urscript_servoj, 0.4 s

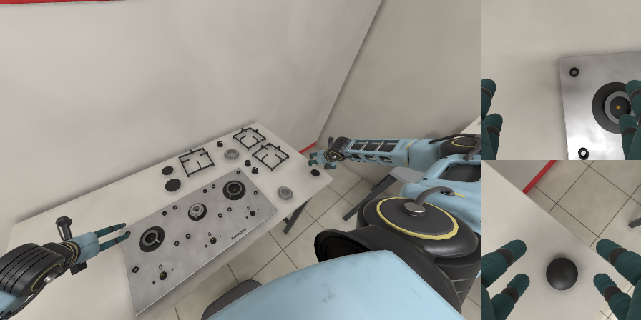R joints 62 94 -100 89 -119 33 -28, 391 -639 74, 35 -33 -88, -69 -72 0, 62, tips 19 -39 131, 19 39 131, -19 40 131, -19 -39 131. L joints 16 66 -37 127 -143 70 -38, 460 270 135, 50 0 -87, 0 -100 0, 112, tips 19 66 131, 19 -66 131, -19 -66 131, -19 66 131. Torso joints 831. Base. Camera 121 -39 671, 59 -33 -74, -48 -87 0
servoj([1.0833, 1.6406, -1.7399, 1.5565, -2.0852, 0.5809, -0.4863]) # right
rq_move(114) # right
set_thumb([0.019, -0.039, 0.131]) # right
set_index([0.019, 0.039, 0.131]) # right
set_middle([-0.019, 0.040, 0.131]) # right
set_ring([-0.019, -0.039, 0.131]) # right
servoj([0.2724, 1.1499, -0.6383, 2.2140, -2.5007, 1.2181, -0.6580]) # left
rq_move(0) # left
set_thumb([0.019, 0.066, 0.131]) # left
set_index([0.019, -0.066, 0.131]) # left
set_middle([-0.019, -0.066, 0.131]) # left
set_ring([-0.019, 0.066, 0.131]) # left
set_torso([0.831])
set_base([0.000, 0.000, 0.0000])

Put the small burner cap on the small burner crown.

servoj([1.0009, 1.5166, -1.7982, 1.4228, -2.1579, 0.4580, -0.3607]) # right
rq_move(134) # right
set_thumb([0.019, -0.036, 0.131]) # right
set_index([0.019, 0.036, 0.131]) # right
set_middle([-0.019, 0.036, 0.131]) # right
set_ring([-0.019, -0.036, 0.131]) # right
servoj([0.2713, 1.1514, -0.6378, 2.2151, -2.5008, 1.2173, -0.6572]) # left
